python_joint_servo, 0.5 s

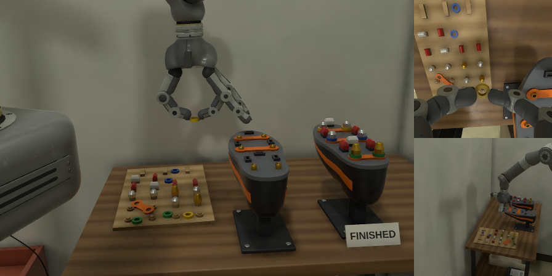R joints -11 39 -10 96 -7 54 52, 643 23 195, 1 -2 -100, 36 -93 2, 14, tips 0 -20 158, 30 111 167, 0 17 160, -30 113 167. Torso joints 791. Base. Camera -159 -379 427, 86 40 -30, 41 -91 -3
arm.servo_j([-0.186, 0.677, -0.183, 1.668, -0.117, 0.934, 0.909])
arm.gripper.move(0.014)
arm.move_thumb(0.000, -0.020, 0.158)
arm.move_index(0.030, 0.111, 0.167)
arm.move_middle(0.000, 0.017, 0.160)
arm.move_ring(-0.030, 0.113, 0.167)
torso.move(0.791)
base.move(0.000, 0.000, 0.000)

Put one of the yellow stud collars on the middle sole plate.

arm.servo_j([-0.022, 0.730, -0.192, 1.616, -0.110, 0.934, 0.739])
arm.gripper.move(0.000)
arm.move_thumb(0.000, -0.018, 0.157)
arm.move_index(0.030, 0.111, 0.168)
arm.move_middle(0.000, 0.013, 0.158)
arm.move_ring(-0.030, 0.118, 0.163)
